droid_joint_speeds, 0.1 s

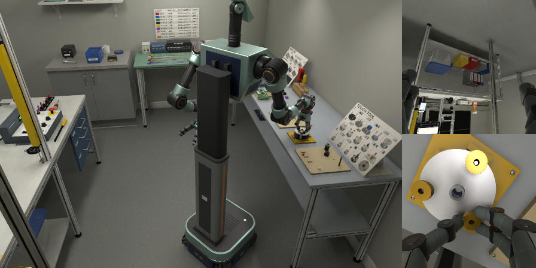R joints 18 2 75 2 -93 94, 516 -252 927, 0 0 -100, -8 -100 0, 11, tips 0 -14 145, 12 14 146, -12 14 146. L joints -41 7 102 1 -111 84, -27 299 882, -76 10 -65, -14 -99 0, 126, tips 0 75 145, 12 -74 147, -12 -74 147. Torso joints 920. Base. Camera -1138 -911 1964, 60 59 -54, 69 -72 -1

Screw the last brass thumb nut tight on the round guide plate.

[0.03, -0.01, -0.05, -0.03, -0.01, 2.15, 1.00, 0.000, 0.000, 0.000, 0.000, 0.000, 0.000, 0.000, 0.000, 0.000, 0.00, 0.00, 0.00, 0.00, 0.00, 0.00, 0.00, 0.000, 0.000, 0.000, 0.000, 0.000, 0.000, 0.000, 0.000, 0.000, 0.000, 0.000, 0.000, 0.00]
